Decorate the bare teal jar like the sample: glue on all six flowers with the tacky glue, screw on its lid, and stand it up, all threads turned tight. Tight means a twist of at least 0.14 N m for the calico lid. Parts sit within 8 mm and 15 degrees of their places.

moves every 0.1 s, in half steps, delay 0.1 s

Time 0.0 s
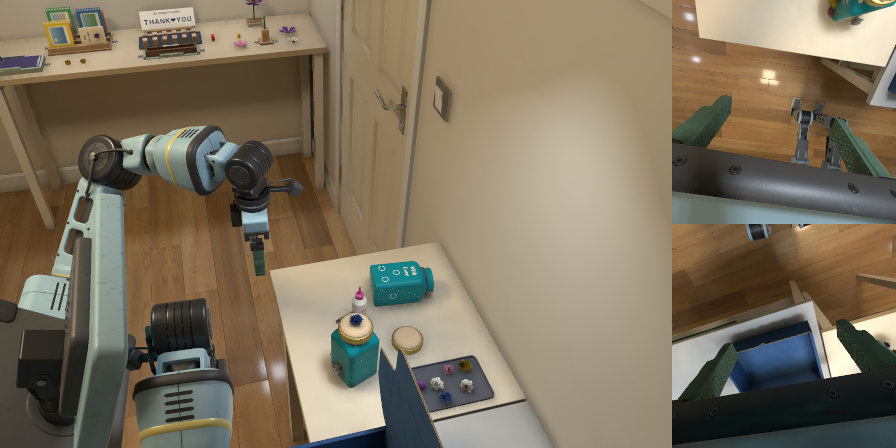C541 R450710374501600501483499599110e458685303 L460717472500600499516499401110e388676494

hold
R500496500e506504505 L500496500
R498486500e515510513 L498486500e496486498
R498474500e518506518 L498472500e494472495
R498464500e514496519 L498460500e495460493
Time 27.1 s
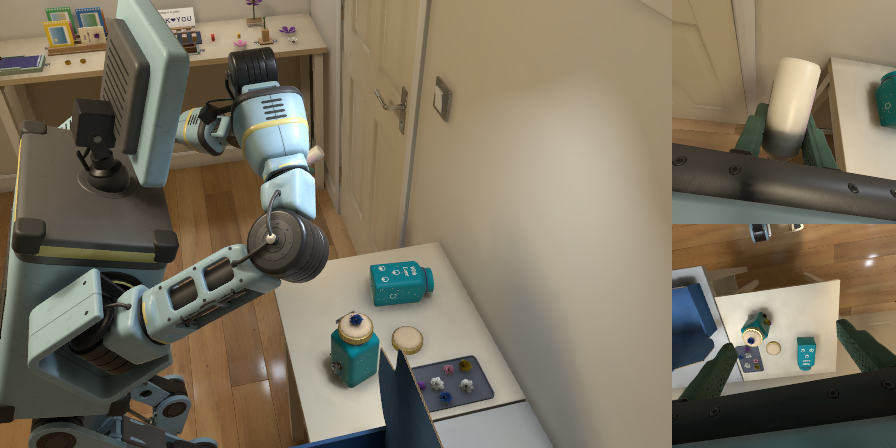C541 R465670482500600501463499593110e484652414 L481741588580558513516501401035e364723599

B516530530
B517532533
B518534536
B519536537
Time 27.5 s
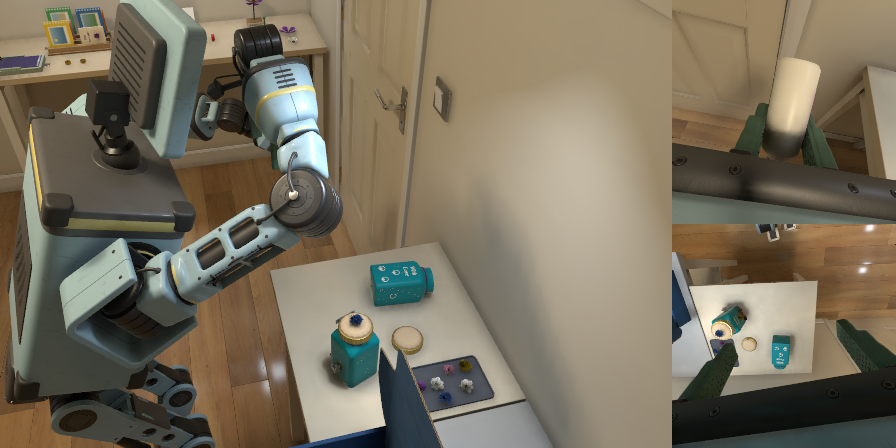C541 R464670504500600501455499589110e489652441 L470741611579558520525500403035e351723613

B519537538
B520538539
B520538539
B519537538
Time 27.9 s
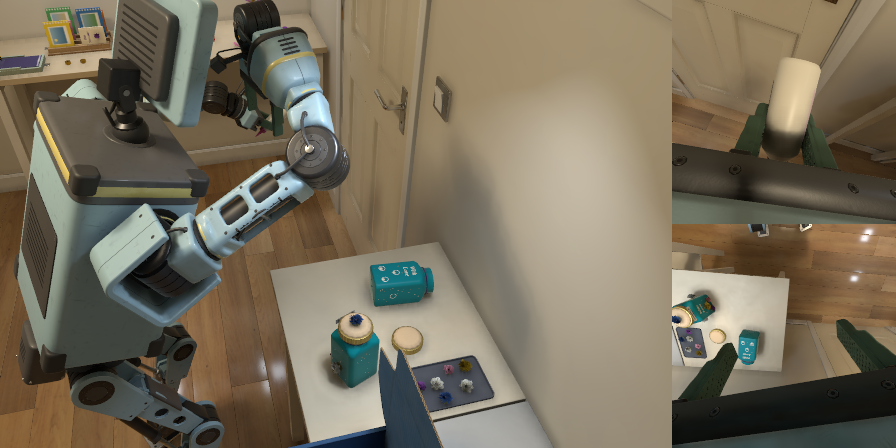C541 R459670537500600501443499582110e492652473 L450741643575558530537500407035e335723628

B518535537
B518533535
B517532533
B515529530
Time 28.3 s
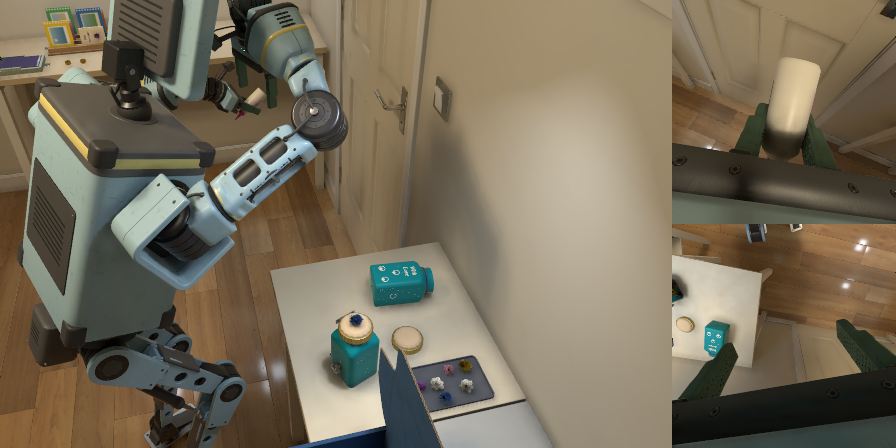C541 R452670561500600501435499576110e492652503 L432741666572558538547500412035e318723639

B514526527
B512522523
B510518519
B507513514
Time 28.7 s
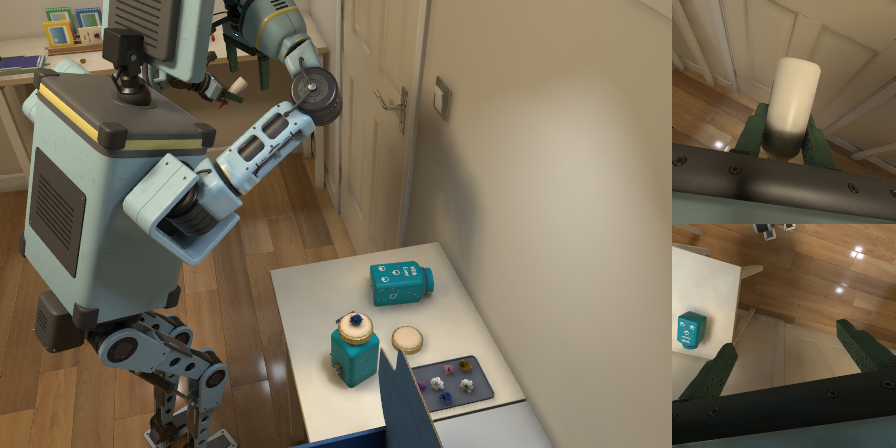C541 R446670576500600501430500571110e489652522 L419741680569558543553500415035e306723646

B505509509
B503505505
hold
hold
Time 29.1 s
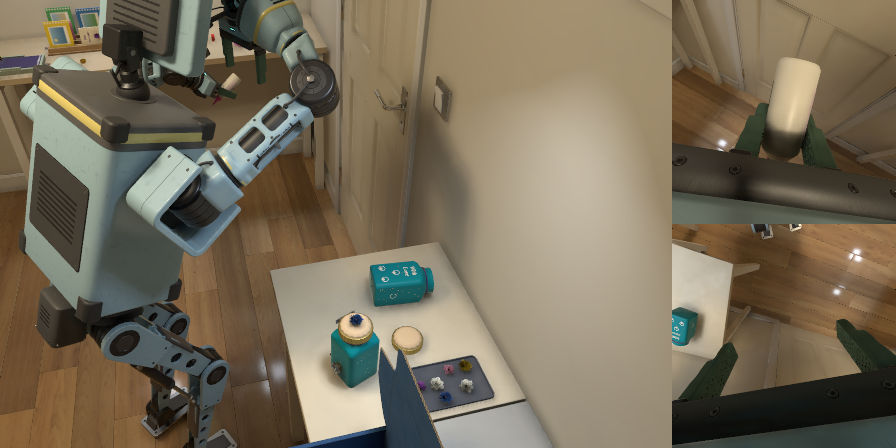C541 R445670579500600501429499570110e488652527 L417741683568558544554500416035e303723647

hold
hold
hold
R520518480500516500460e518492461
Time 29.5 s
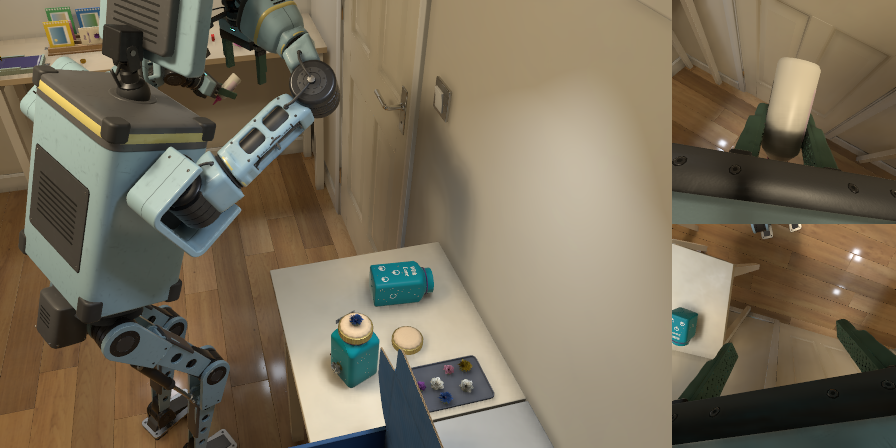C541 R445670579500600501429499570110e488652527 L417741682568558544554500416035e303723647

R540534457500532500460e533488425
R551540446500536500460e539502419
R549540446500536500460e539518429
R547540450500536500465e536524433
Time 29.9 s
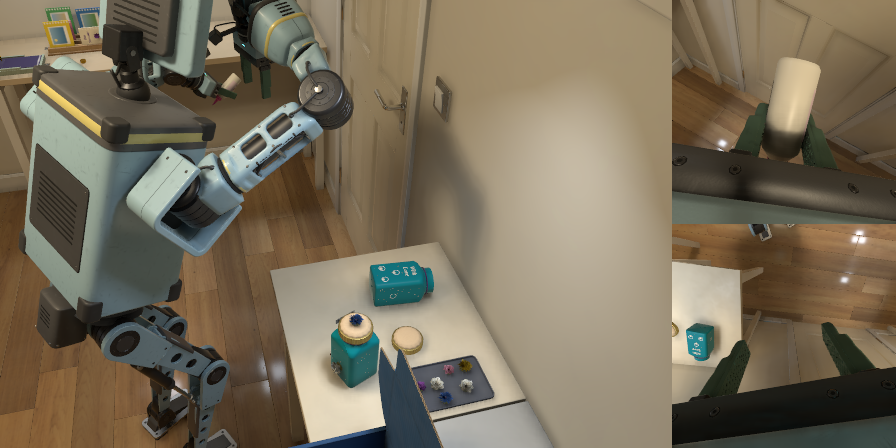C541 R456680567500600501452499588059e496653511 L417741682568558544554500416035e303723647

R547540452500536500500e532526433
R547538452500536500500e526524432
R547540450498538502500
R547538450498536502500
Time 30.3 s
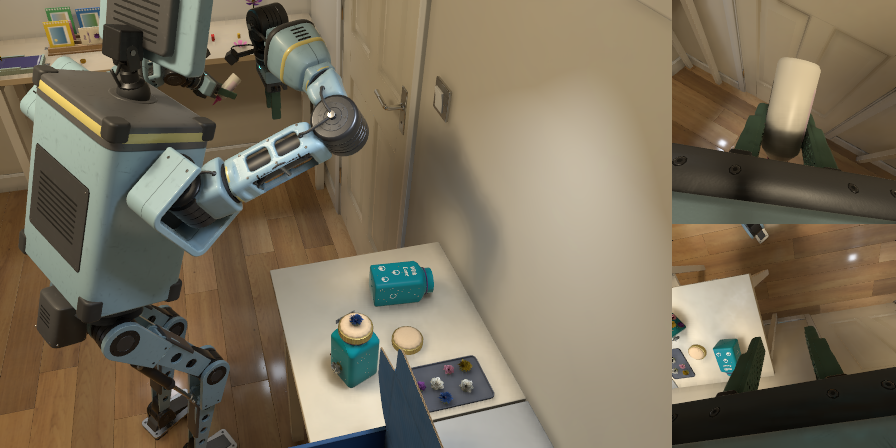C541 R465687558500600501475499597045e503659496 L417741682568558544554500416035e303723647

R547540450500536500500
R547540450500536498500
R547540450498536500500
R547540450498536500500e504532430
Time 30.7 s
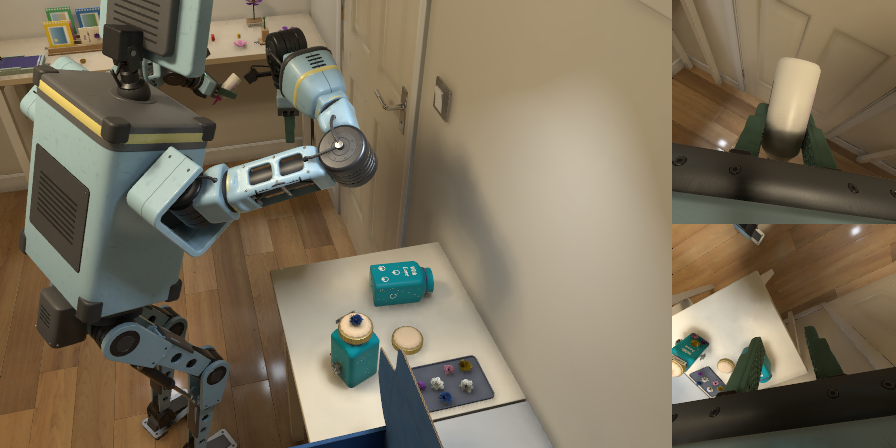C541 R475696547500600501503499600045e506667481 L417741682568558544554500416035e303723647

R547540450500536500500e498530428
R547538450500536500500e496534431
R547540450500536500500e492534433
R549542450500536500500
